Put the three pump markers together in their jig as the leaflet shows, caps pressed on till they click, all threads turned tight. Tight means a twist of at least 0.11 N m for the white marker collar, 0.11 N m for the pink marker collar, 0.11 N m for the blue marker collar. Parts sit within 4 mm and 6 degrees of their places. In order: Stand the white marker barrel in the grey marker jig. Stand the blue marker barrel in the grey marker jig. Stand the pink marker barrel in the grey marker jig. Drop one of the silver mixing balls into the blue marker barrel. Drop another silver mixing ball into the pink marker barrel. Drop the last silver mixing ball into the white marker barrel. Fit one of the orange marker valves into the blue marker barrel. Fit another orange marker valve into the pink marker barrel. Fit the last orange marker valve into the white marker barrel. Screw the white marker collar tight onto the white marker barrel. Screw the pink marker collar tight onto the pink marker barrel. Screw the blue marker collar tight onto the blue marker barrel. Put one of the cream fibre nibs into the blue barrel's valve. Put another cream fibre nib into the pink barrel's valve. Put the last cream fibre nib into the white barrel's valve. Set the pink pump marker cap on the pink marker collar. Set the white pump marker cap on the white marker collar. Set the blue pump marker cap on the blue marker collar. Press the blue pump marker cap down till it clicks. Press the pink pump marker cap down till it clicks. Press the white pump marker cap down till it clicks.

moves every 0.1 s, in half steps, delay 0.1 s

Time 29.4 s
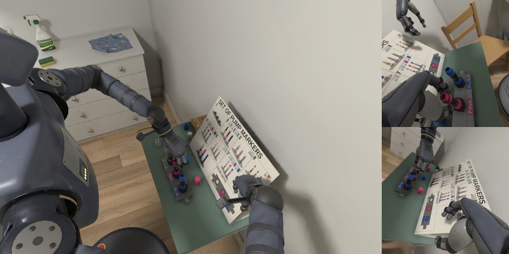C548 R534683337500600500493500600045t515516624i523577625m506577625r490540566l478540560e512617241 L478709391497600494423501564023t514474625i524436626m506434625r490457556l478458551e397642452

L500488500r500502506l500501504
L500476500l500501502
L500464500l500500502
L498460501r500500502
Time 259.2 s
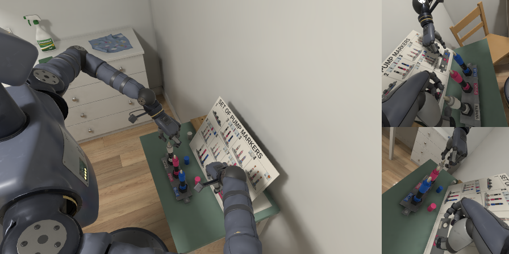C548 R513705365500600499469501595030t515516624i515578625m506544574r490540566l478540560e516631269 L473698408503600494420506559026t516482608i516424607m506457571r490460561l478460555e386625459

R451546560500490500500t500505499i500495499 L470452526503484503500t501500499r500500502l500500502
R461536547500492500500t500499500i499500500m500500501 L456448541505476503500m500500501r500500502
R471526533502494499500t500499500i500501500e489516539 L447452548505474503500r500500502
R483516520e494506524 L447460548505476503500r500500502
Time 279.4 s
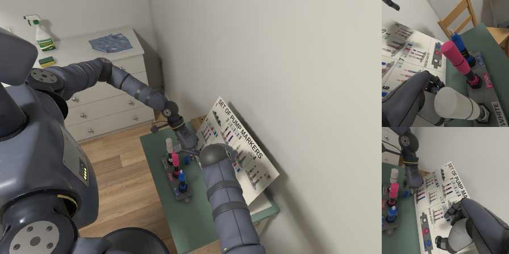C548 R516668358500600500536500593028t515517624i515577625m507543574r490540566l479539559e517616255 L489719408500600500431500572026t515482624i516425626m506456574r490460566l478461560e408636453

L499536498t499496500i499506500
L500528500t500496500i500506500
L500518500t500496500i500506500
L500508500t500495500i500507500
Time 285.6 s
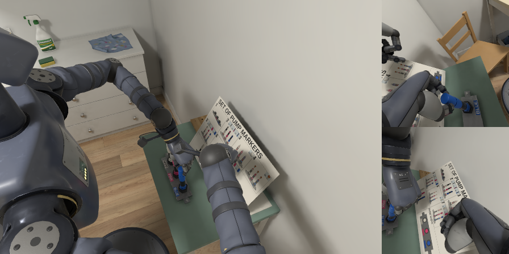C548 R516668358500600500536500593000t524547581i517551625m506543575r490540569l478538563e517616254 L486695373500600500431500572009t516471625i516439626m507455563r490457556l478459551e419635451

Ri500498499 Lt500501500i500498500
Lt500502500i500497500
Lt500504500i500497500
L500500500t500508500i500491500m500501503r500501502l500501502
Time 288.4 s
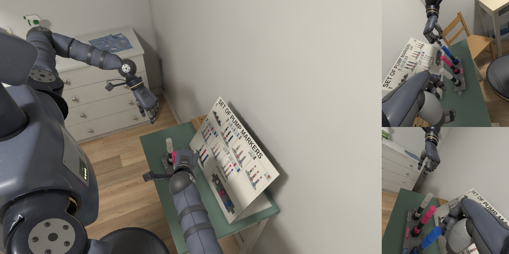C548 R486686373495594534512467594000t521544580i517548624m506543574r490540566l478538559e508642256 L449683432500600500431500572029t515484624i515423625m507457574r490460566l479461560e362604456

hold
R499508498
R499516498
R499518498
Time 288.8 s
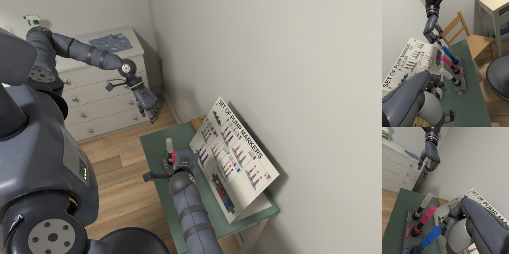C548 R486686372495594534512467594000t521544580i517548624m506543574r490540566l478538559e508643256 L449683432500600500431500572029t515484624i515423625m507457574r490460566l479461560e362604456

R499518498
R500518497
R500518497
R500526494
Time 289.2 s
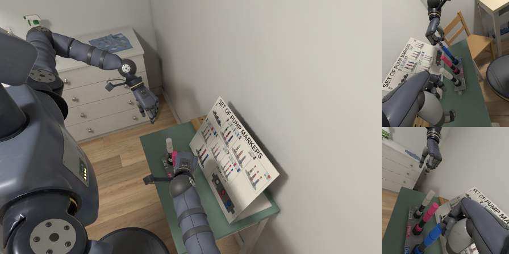C548 R486689372495594534512466593000t521544580i517548625m506543574r490540566l478538559e507644256 L449683432500600500431500572029t515484624i515423625m507457574r490460566l479461560e362604456

R500534494
R502538493
R502540493
R503542495
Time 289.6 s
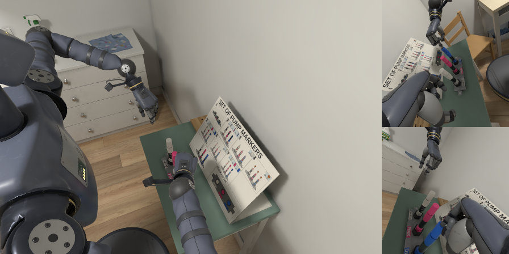C548 R485690372495593537511464593000t521544580i516553626m506543574r490540566l478538559e506645255 L449683432500600500431500572029t515484624i515423625m507457574r490460566l479461560e362604456

hold
Ri501492498 L504502505500500500500
Ri502491497
Ri502490497
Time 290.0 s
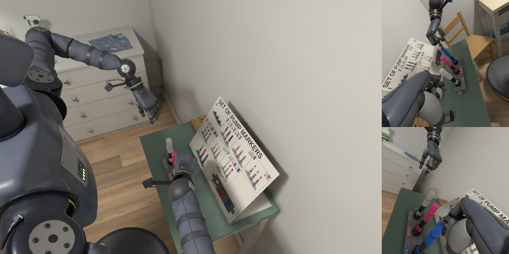C548 R485690372495593537511463592000t521544580i516555626m506543574r490540566l478538559e506646254 L449683432500600500431500572029t515484624i515423625m507457574r490460566l479461560e362604456

Ri502489496
hold
Ri501492497
Ri501493497
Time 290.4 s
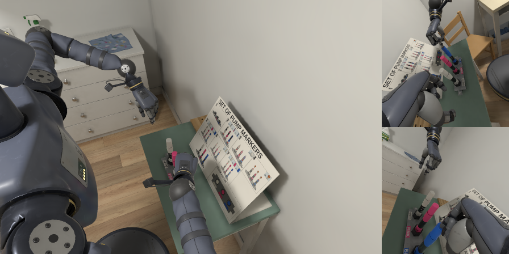C548 R485690372495593537511463592000t521544580i517547624m506543574r490540566l478538559e506646255 L449683432500600500431500572029t515484624i515423625m507457574r490460566l479461560e362604456

R502546493 L504500502
R502552490
Ri501493497
hold
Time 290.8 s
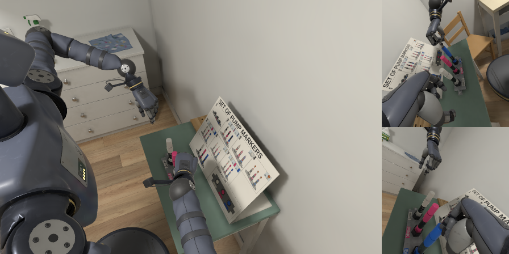C548 R485690372495593538511463592000t521544580i517546624m506543574r490540566l478538559e506646255 L448683432500600500431500572029t515484624i515423625m507457574r490460566l479461560e362604456

hold
Ri501494497
R502548493
R501522492e505494503
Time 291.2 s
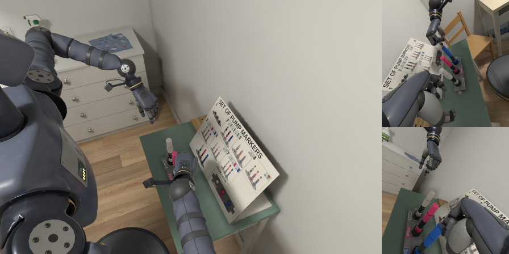C548 R485690372495592538511463592000t521544580i517546624m506543574r490540566l478538559e506646254 L448683432500600500431500572029t515484624i515423625m507457574r490460566l479461560e362604456

R502496493
R503478497
R501468502
R495472512i500501500
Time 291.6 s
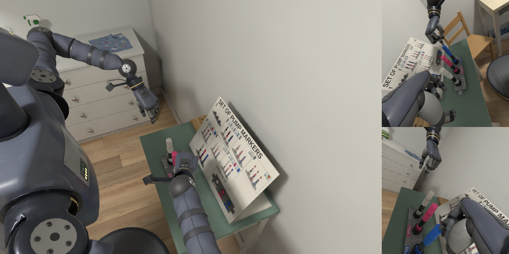C548 R486687371495594534512467594000t521543581i518542622m506543574r490540566l478538559e508643255 L449683432500600500431500572029t515484624i515423625m507457574r490460566l479461560e362605456

R488484529i500502501
R479494552
R476500568
R478506566i499502501
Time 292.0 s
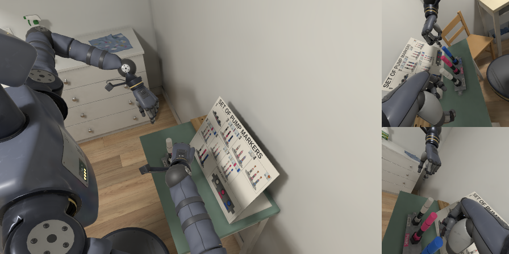C548 R482684380494594534512467594000t521543580i518545623m506543574r490540566l478538559e509644262 L449683432500600500431500572029t515484624i515423625m507457574r490460566l479461560e362604456

R480508554i499502501e495514559
R486514530
R495520512i500502501
R497524503
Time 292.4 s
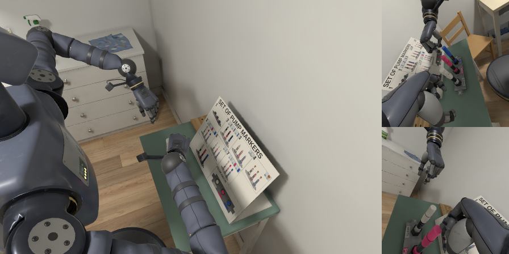C548 R479686390495594533512467594000t521544580i517547624m506543574r490540566l478538559e508647275 L449683432500600500431500572029t515484624i515423625m507457574r490460566l479461560e362604456

R500522500
R500520497
R499518496
R500530494
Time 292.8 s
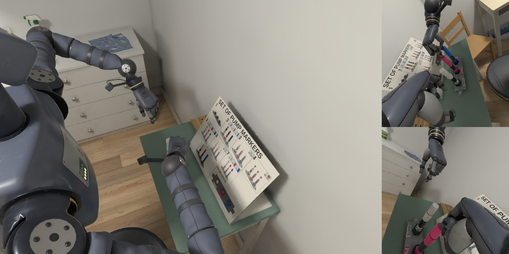C548 R479689390495594535512466593000t521544580i518548625m506543574r490540566l478538559e507650275 L449683432500600500431500572029t515484624i515423625m507457574r490460566l479461560e362604456

R502542493i499500500
R503548492
R503552492
hold
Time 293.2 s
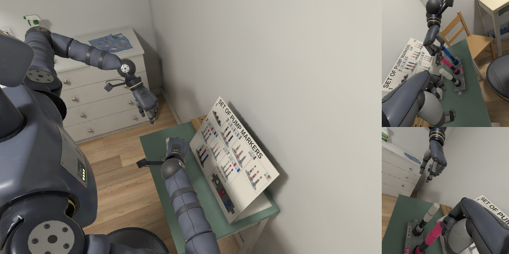C548 R478690389495593537511463592000t521544580i516553626m506543574r490540566l478538559e505651273 L448683431500600500431500572029t515484624i515423625m507457574r490460566l479461560e362604456

hold
hold
Ri501493498
R505546496i501492498
R505520496i501491497
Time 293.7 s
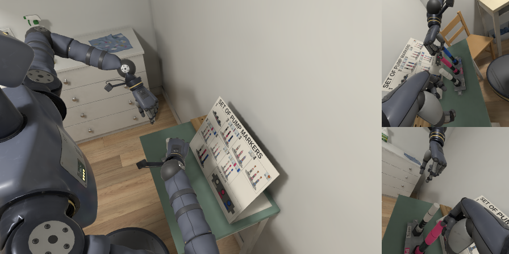C548 R478690389495592538511463592000t521544580i516555626m506543574r490540566l478538559e505652273 L448683431500600500431500572029t515484624i515423625m507457574r490460566l479461560e362604456

R506492498i501490497
R504476502i502490497
R501468504
R492472512i500501500
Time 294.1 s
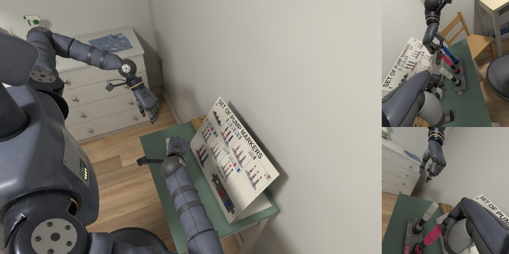C548 R479688389495594534512467594000t521544580i518544623m506543574r490540566l478538559e507650273 L449684432500600500431500572029t515484624i515423625m507457574r490460566l479461560e362604456

R487482527i499504501e504490536
R482494550i499505502
R478500569
R476504568
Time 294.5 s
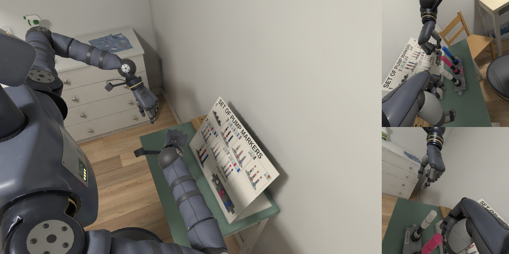C548 R476684395495594534512467594000t521544580i517547624m506543574r490540566l478538559e507648281 L449683432500600500431500572029t515484624i515423625m507457574r490460566l479461560e362604456

R480508554
R488516532
R495522512
R498522501
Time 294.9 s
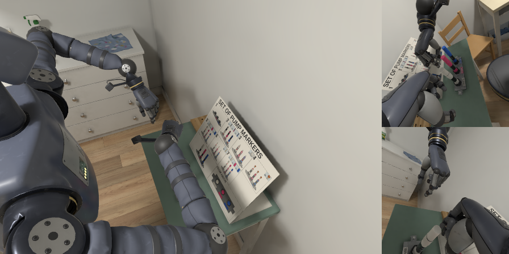C548 R472686407495594533512467594000t521544580i517548625m506543574r490540566l478538559e504650293 L449683432500600500431500572029t515484624i515423625m507457574r490460566l479461560e362604456

R499520498
R500518497
R500520497
R500530494
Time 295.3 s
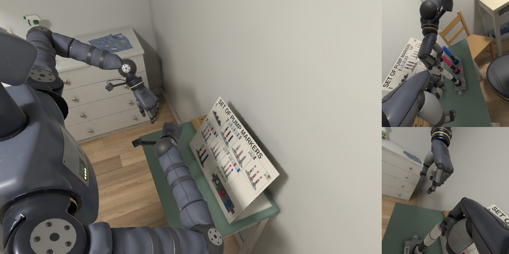C548 R472689407495594534512466594000t521544580i517548625m506543574r490540566l478538559e502653293 L449683432500600500431500572029t515484624i515423625m507457574r490460566l479461560e362604456

R502542493
R503548492
R503550492e496510495
R503552495i501494498e496508498
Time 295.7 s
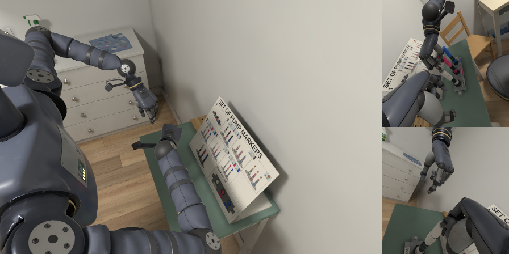C548 R472690407495593537511464592000t521544580i517553626m506543574r490540566l478538559e501654292 L449683431500600500431500572029t515484624i515423625m507457574r490460566l479461560e362604456

Ri501493498
Ri501492498
Ri502487497
Ri502485496
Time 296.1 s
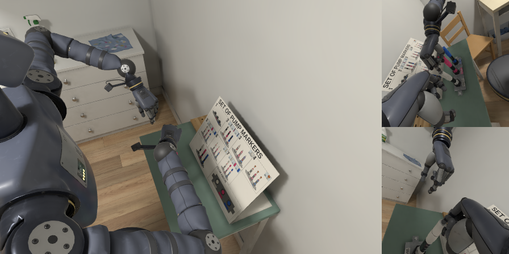C548 R471690407495592538511462592000t521544580i515560627m506543574r490540566l478538559e501654291 L449683431500600500431500572029t515484624i515423625m507457574r490460566l479461560e362604456

R509542495i502484496
R507516496i502483495
R507488496i503484495
R506470498i503485494
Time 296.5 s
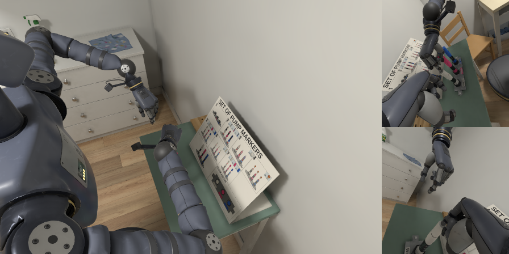C548 R471690406495593537511464593000t521544580i516552626m506543574r490540566l478538559e502654291 L449683432500600500431500572029t515484624i515423625m507457574r490460566l479461560e362604456

R509456492496500501500i501493497
R529460467492496499500i499504501
R550472441487492498500i499506503
R563484433483490496500i499507503e549424450
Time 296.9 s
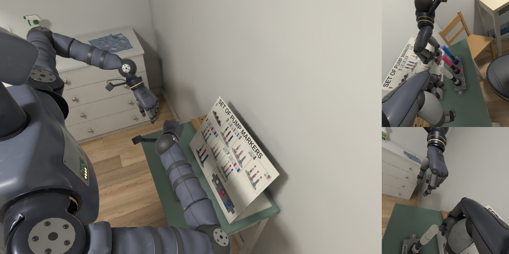C548 R475683403495595532511469595000t521544580i519541622m506543574r490540566l478538559e507647290 L449683432500600500431500572029t515484624i515423625m507457574r490460566l479461560e362604456

R568492431480490496500e545420448
R568496429479490497500e535424446
R565498428482490497500e526432444
R565496428483492496500
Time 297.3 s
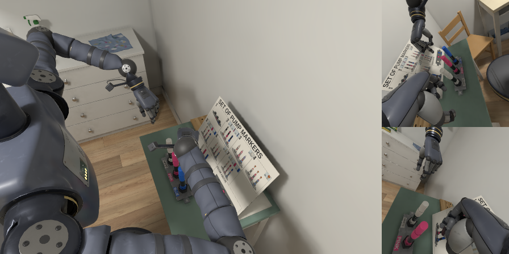C548 R489681387496598518503482598000t521544580i518548625m506543574r490540566l478538559e516631278 L449683432500600500431500572029t515484624i515423625m507457574r490460566l479461560e362604456

R568498429483492496500
R568500429483492496500
R566500430485492495500
R559504436489494496500
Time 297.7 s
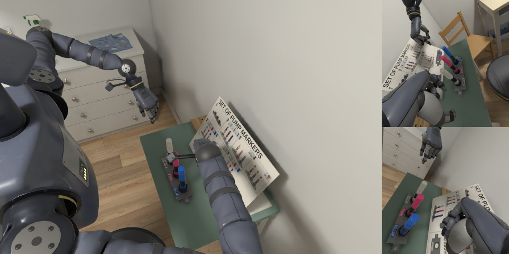C548 R504680371498600506497494600000t521544580i518548625m506543574r490540566l478538559e519620266 L449683432500600500431500572029t515484624i515423625m507457574r490460566l479461560e362604456

R548508448493496498500
R534514463
R520518477
R508512491
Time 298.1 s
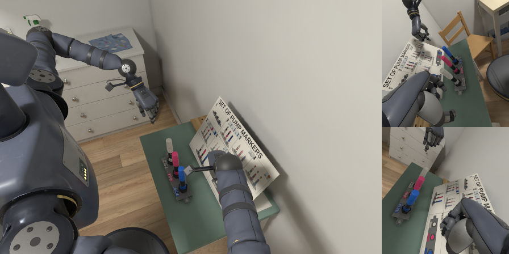C548 R515682359500600500493500600000t521544580i518548625m506543574r490540566l478538559e517617257 L449683432500600500431500572029t515484624i515423625m507457574r490460566l479461560e362604456

R503504497
hold
hold
Ri500501500
